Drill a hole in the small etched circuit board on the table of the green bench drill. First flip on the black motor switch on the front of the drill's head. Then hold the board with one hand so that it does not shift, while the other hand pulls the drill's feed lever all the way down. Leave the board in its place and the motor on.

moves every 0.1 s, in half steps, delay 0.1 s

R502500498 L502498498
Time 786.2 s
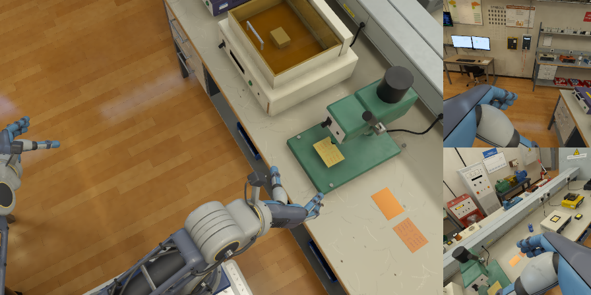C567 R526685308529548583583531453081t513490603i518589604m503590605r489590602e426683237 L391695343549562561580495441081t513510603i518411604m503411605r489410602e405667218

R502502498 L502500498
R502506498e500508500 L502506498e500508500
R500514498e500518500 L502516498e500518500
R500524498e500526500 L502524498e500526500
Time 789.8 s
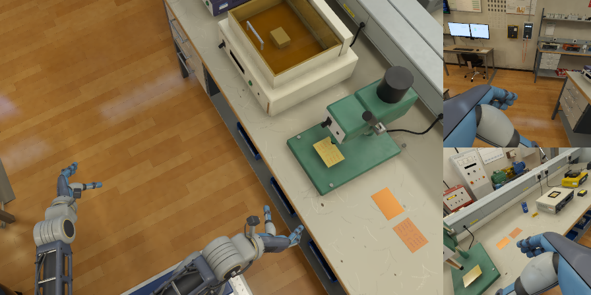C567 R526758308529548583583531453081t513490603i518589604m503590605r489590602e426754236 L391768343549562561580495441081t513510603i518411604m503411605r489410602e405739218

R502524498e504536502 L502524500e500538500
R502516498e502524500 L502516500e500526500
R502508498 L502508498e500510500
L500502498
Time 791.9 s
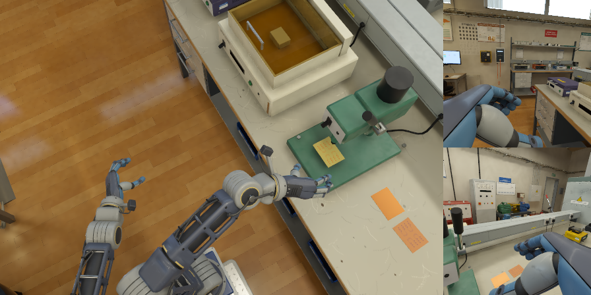C567 R547744337546567558586480454059t513508606i517578607m504581606r490583602e447742268 L428775350556554563560525424059t513496605i518425605m503425605r490425602e409743222

R536468547478498484500i500504498 L604508519517522511500t500498500i500504500
R536470547478496484500t500498499i500498499m500498500r500497500 L604508519517522511500t500498499i500505500m500505500r500504500
R538470545478496484500t500508500i500496501 L602508519517522509500t500501499m500501500
R538470543478498484500t500502500i500496500m500497500r500497500 L600510519517522509500t501488499i500508500m500504500r500504500
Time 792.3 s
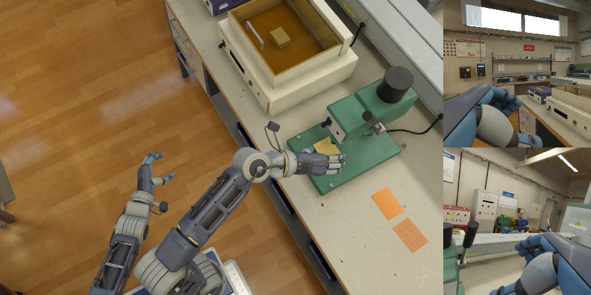C567 R554738347553570549584464459068t513500605i517581605m504580605r490580602e455740275 L448776354561552560547538420052t513493605i518429605m504428605r490428602e412741229

R536470543478498484500t500507501i500495501m500497500 L602510521515520509500t500496500i500503500m500504500r500503500
R536470543478496484500t501517499i500488500m500493499r500497500 L602510521513520507500t500488499i500507499m500505499r500505500
R538470543478496484500t500501500i501500500m500499500 L600508521512520505500t499500500i500501500m500504500
R538472541479496486500t501512499i500494500m500496500r500497500 L600510521514520505500t500491499i500506500r500504500
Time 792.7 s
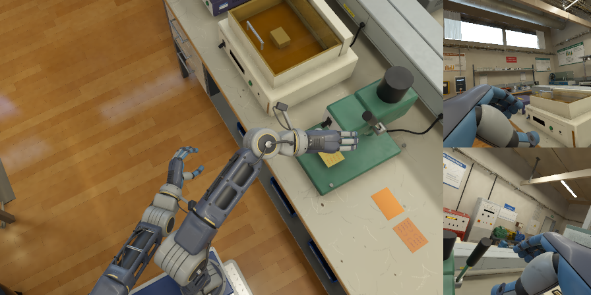C567 R562732356560570538580449469053t513509605i517573606m504575605r490577602e466739283 L470779359567549556531549419040t513486604i518435605m504432605r490432602e413740244

R535474537479496486500t499492499i500503499m499500500 L602510521514520505500t500501501i500501501m500504501r500503500
R533476531481496486500i500500499m500499500r500498500 L602510521512520505500t501491499i500505500m500503500r500504500
R524480524485498489500 L600510521511520505500t500501501i500501500m500504500
R517486514491498493500t500496500i500501500 L600510521510518503500t501491498i500507499m500503499r500504500
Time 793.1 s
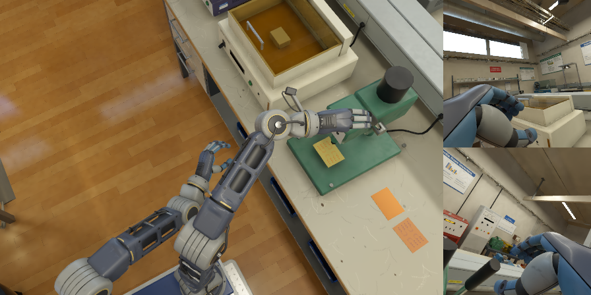C567 R570726365567569528574436480050t513510605i518572605m503573605r490574602e476741292 L492781364572547550517558421031t513481604i518438605m504437605r490437602e408742270

L600512523510518503500t499501500i500502500m500504500r500503500
L598512523510518503500t500491498i500505499m500503499r500505500
R500498498500500500500 L598512523510518501500t499501501i500501500m500504500
L598512523510518499500t501494499i500505499m500502500r500504500
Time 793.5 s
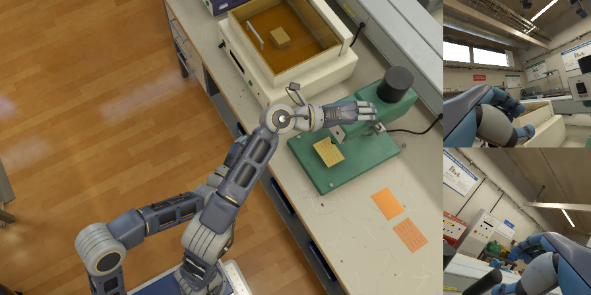C567 R572725367569568526573433484055t512506604i518573605m504573605r490574602e479742294 L514784370577546544505564423022t513476604i518443605m504441605r490441602e414751291

L598512523510518499500t502482494i500512497m500506499r500503500
L597512523508516499500t500499501i500503501m500504501r500504500
L588512522508514499500m500504500
L578510517506514497500t499507502i500496501m500499500
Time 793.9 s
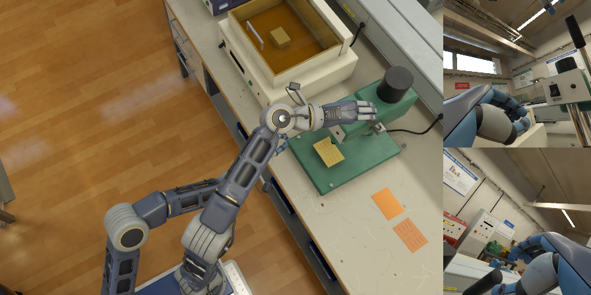C567 R572725367569568526573433484055t512506605i518573605m504573605r490574602e479742294 L536787375582544536495569428003t514464601i518452603m504446605r490446602e425764307

L557506513504510498500t501490497i500506498m500504499
L535502507504506500500t500501500i500500501m500502500
L516498503i500499501
Lt499507502m500500501
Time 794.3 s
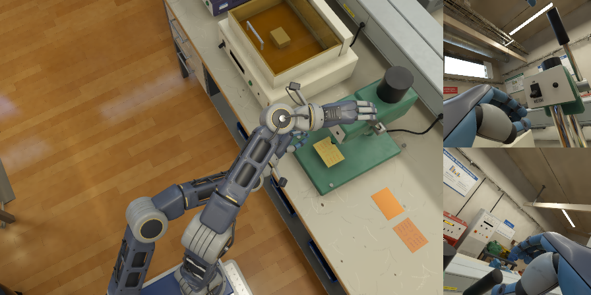C567 R572725367569568526573433484055t512506604i518573605m504573605r490574602e479742294 L550789379585542531490572431005t513467603i518451605m504449605r490448602e435775313

hold
L498498496
hold
R500498496
R499498494 L500496496
R499496492 L499494494
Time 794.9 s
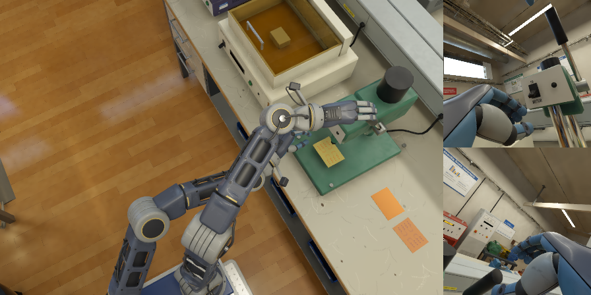C567 R572725367569568526573433484055t512506604i518573605m504573605r490574602e479742294 L550789379585542531490572431011t513473604i518449605m504449606r490448602e435775313

hold
hold
hold
L506498501
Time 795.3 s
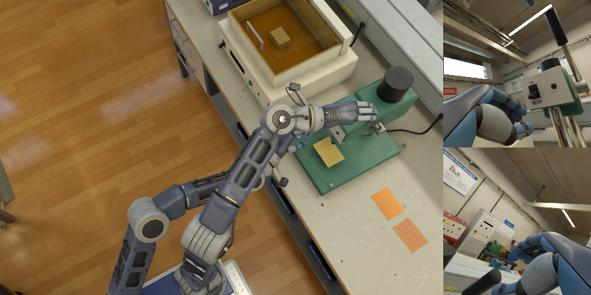C567 R572725367568568526573433484055t512506604i518573605m504573605r490574602e479742294 L550789379585542531490572431011t513473604i518449605m504449606r490448602e435774313

L514500505
L523500508500502500500
L529498509
L529500509
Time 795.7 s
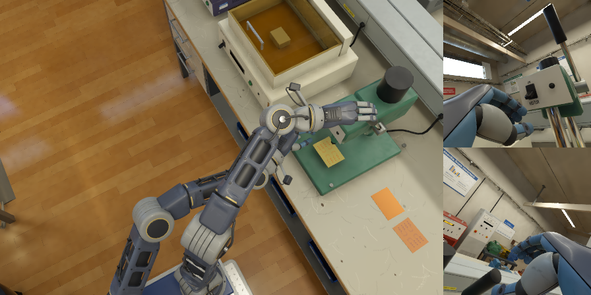C567 R572725367569568526573433484055t512506605i518573605m504573605r490574602e479742294 L554789381586542530489572431011t513473604i518449605m504449606r490448602e438777313

L525496508
L519494508
L514490505
L510484501
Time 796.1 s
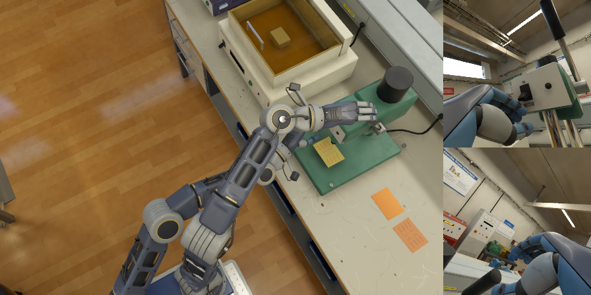C567 R572725367569568526573433484055t512506605i518573605m504573605r490574602e479742294 L559788383586542530489572431011t513473604i518449605m504449606r490448602e445782313

L506474499
L502470498
L502468496i501495501
L501472494i501491502
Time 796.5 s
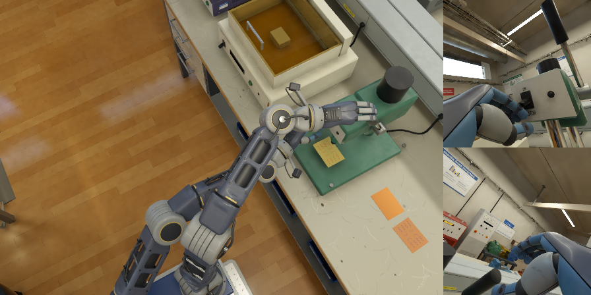C567 R572725367569568526573433484055t512506604i518573605m504573605r490574602e479742294 L559783384586542530490572431008t513473604i517456603m504449606r490448602e446781312

L499478494500500500500i501489503
L493488491i501489503
L483496488i501491502
L468508481i501493501e457480508
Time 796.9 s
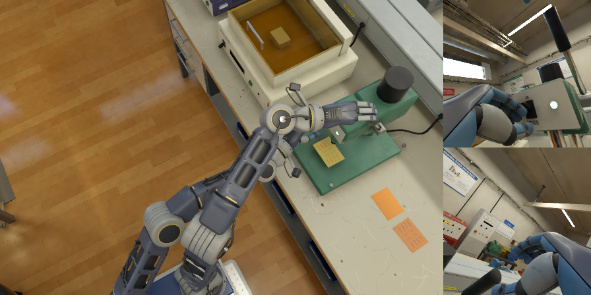C567 R572725367569568526573433484055t512506605i518573605m504573605r490574602e479742294 L558781382586541531490572431013t512473604i518446606m504449606r490448602e444778311

Rt500501500r500498500 L460520476i500499500
R506508499t500508500i500496500m500498500 L466536479505504506500i499504499
R514520501t500504500m500496500r500496500 L483550486509506513500i499505499
R520530502t501513499i500493500m500496500 L499566494514508519500
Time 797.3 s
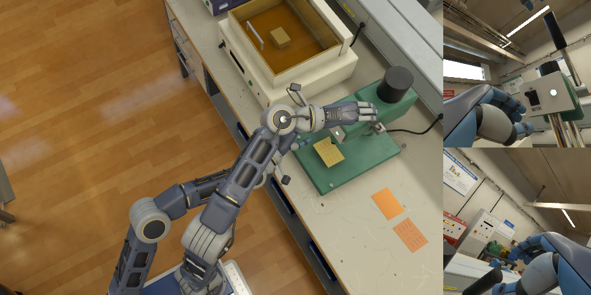C567 R574727367569568526573433484048t513510605i518570605m504572605r490572602e479742294 L551789379584545530485573434013t512473604i518447605m504449606r490448602e435775313

R522532502500502500500t500501500i500497500m500496500r500496500 L512572499516510523500
R522530504t500509499i500494500m500497500 L518578502516512525500
R521528506t500498500i500499500m500499500r500497500 L520578502518512524500
R520526504t500498500m500498500 L518578502518510524500
